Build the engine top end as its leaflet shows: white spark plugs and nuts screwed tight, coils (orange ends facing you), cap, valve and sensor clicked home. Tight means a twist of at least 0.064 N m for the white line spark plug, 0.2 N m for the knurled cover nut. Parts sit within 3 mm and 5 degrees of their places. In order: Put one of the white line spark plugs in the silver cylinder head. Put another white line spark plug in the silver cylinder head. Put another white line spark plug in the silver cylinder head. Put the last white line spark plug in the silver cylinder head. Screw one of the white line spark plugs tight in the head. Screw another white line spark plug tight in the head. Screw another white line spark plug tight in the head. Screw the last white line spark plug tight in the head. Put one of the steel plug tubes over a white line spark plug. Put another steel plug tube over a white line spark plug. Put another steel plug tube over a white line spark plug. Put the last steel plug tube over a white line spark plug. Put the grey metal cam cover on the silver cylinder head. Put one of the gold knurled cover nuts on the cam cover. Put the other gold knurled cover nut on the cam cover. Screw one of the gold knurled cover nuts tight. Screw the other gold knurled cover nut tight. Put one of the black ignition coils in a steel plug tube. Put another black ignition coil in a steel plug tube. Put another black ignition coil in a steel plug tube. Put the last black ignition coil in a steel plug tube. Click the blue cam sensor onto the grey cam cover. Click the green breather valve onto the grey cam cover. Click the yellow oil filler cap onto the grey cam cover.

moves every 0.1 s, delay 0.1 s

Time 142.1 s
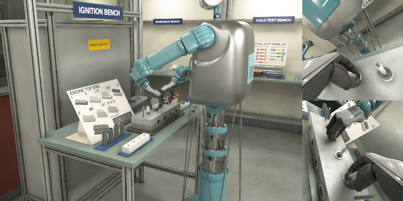C514 R527616696501600501401501484023t515528624i524566625m507565625e614570733 L506616658499600499401499488022t515471625i524435626m506435625e493546596

R499499501499453500500 L501499500501453500500
R498499502499472500500 L501499500501472499500
L501500500501490499500
hold
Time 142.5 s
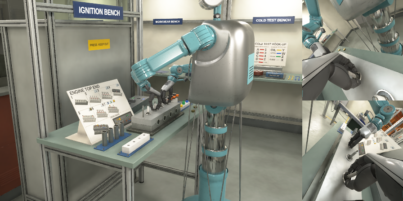C514 R526616697500600501423501436022t515528624i524566625m507565625e607557745 L506616658500600499421499438022t515471625i524435626m506434625e492547579

hold
Rt501502500i500496500m500497500 Lt500496500i500504500m500504500
Rt501504500i500495500m500495500 Lt500494500i500505500m500505500
Ri500494500m500495500 Li500506500m500505500
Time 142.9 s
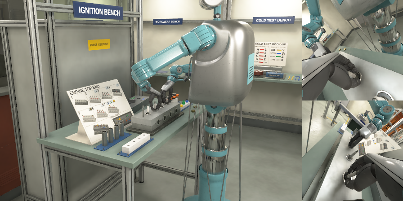C514 R526616697500600500424500436020t515529624i524564626m507564625e607557745 L507616658500600500422500438018t515470625i524437626m506436626e492548579

Rt500503500i500494500m500495500 Lt500495500i500506500m500506500
Rt500503500i500494500m500495500 Lt500495500i500506500m500505500
Rm500495500 Lt500499500i500506500m500501500
Rt500503500i500500499m500495500 Lt500497499i500502499m500502499
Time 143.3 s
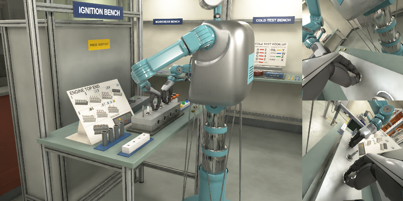C514 R526616697500600500423500436010t515533624i524558626m507557625e607557745 L507616658500600500422500438009t515465625i524443626m506441626e492548579

Rt500499500m500495500 Lt500489496i499504498m500506497
Rt500501500i499496499m500499500 Lt501482494i498507497m499509496
Rt501508498i498492499m499497498 Lt501484494
Rt501514495i498490497m499495496 Lt501485495
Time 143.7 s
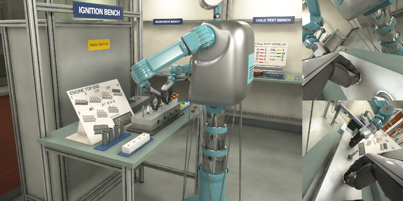C514 R526616697500600500423500436008t515533624i524558626m507554626e607557745 L507616658500600500422500438006t516463624i524445625m506441626e492548579

Rt501514496i498490497 Lm500509496
R500500500500505500500t501514496m500495498 L500500501500505500500
R501501499500524500500i498490496e518520485 L499500500500525500500
R502501500500544500500t502515495 L499500500500545500500
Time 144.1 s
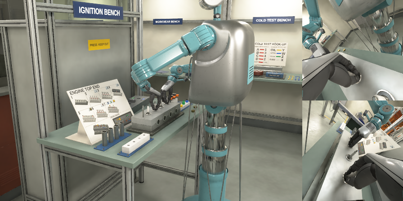C514 R526616697500600501419501441005t515535624i524556626m506553624e607558744 L507616658500600500417500444005t516463624i524445625m506442626e492548579

R502501500500554500500t503516494i498490496m500494497 L500500500500555500500t499484494i499507497m500510496
R502500500500557501500t504518494i497489496m499492496 L500500499500556500500t497486495i499507497m500508496e506491555
R502500499500557501500t504519493i497488496 L500500498499556501500t494484494i498509496
R501500499501557500500i496487495 L499499497499557501500t492483493i497510496m500506496
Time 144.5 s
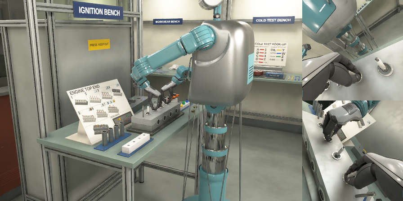C514 R527616697500600500401500515004t514536624i525556626m506553625e616572730 L506616659500600501402500519002t522462624i525444626m506445625e494546599

R501500498501557500500 L499499497499557501500t490482492i497512495m500506497
R501500498501552500500e478517446 L498499497499551501500t488483493i497513495m500503498e511490531
R501500498501532500500 L497498497499531501500t485484493i498512496
L497499498499512501500t492484494m500503498
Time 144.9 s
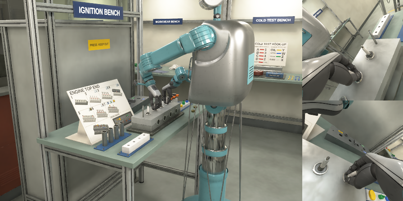C514 R527616697499600500439500579004t515536624i524557626m505552625e610583705 L507616659501600501441500581000t526457622i524443626m505450623e499542617

L497499497
hold
Rt502513495i498490496m500495497 Lt491486494i497513495m501504497
Rt501504499i499497499m500499499
Rt500499500i500501500m500501500
Rt500498500i499501500m500501500
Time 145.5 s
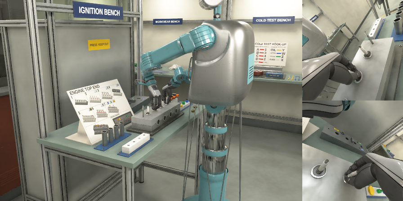C514 R527616697499600500442499581005t515535624i525558626m505553625e609584703 L507616659501600500446501584000t527456622i524444626m505450623e500542618

Rt500498500i499501500m500502500
Rt500498500i499502500m500502500
Rt500494500i500508499m500509500
Ri500510499m500512500
Rt501496500i500507498m501510500
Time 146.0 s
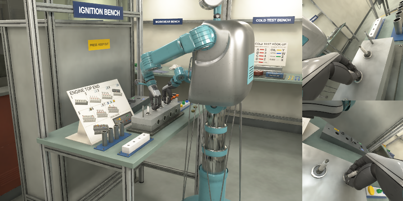C514 R527616696500600500442499581012t514532624i524562626m505557625e609584703 L507616659501600500446501584000t528456622i524444626m506450623e500542618

Ri500501499m501504500
R500500500500495500500i500498500
R499500500500475500500e511493529
R499500500500455500500i500498501
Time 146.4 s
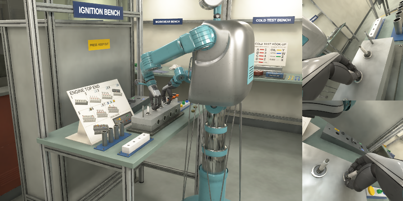C514 R527616696500600500440499580023t515528624i524567625m506566625e609584703 L507616659501600500446501584000t528456622i524444626m506450623e500542618

R499500501500446500500i500499500
R499499500499444500500
R499499500499443499500
R499499500499443499500
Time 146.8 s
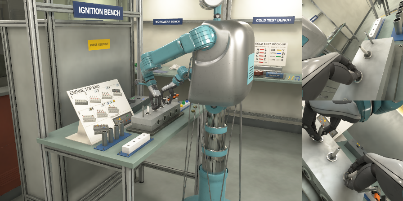C514 R527616697500600501402500519023t515528624i524565625m506566625e616575725 L507616659501600500446501584000t528456622i524444626m506450623e500542618

R499499500499446500500
R499499500498451500500m500500501
R498499501498468500500
hold
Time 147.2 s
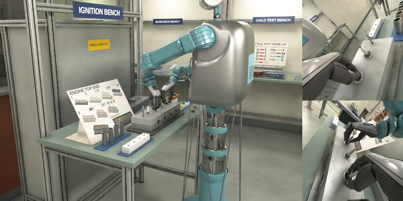C514 R527616697500600501417501444023t515528624i524565625m506565625e609560743 L507616659501600500446501584000t528456622i524444626m506450623e500542618

hold
R500500499500499500500
hold
R500500499500500500500
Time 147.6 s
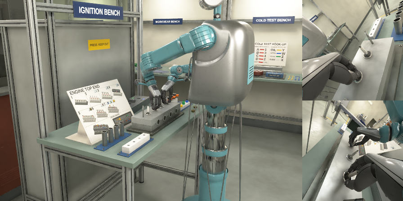C514 R527616697500600500424500435023t515528624i524565625m506566626e607558744 L507616659501600500446501584000t528456622i524444626m506450623e500542618

hold
Ri500498500m500497499
Rt500503500i500496500m500499499
Ri500496500
Ri500495500m500501500
